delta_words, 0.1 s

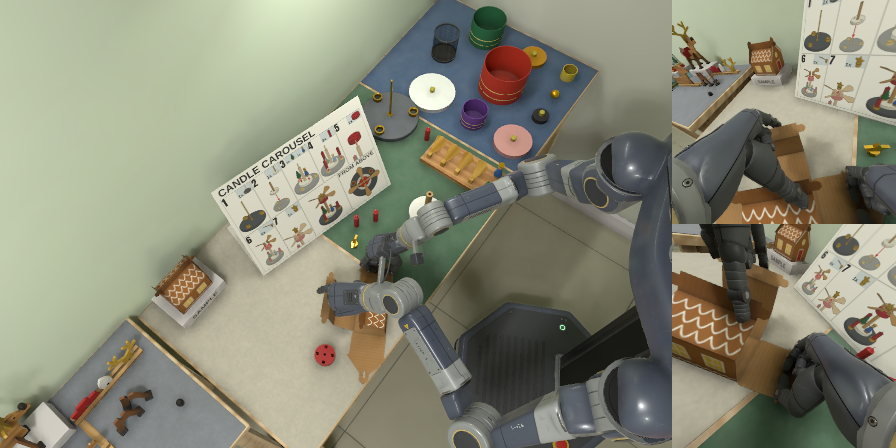R 39 1368 509, -7 94 -34, -98 -1 18, 0, tips 18 36 105, 18 58 107, 7 44 73, -10 40 64, -22 39 59. L -50 1279 435, -5 94 35, 100 4 4, 79, tips 15 19 120, 15 -106 124, 6 -44 74, -10 -40 66, -21 -39 59. Base. Camera 1363, -5 90 43, 100 5 0

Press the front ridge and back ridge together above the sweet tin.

R right 1 down 3 tipaway 0 open 3t499499501i499501501m500500500r500500500l500500500 L right 12 up 5 near 3 close 10t501490504i500500500m500500500r500500500l500500500 B500500500
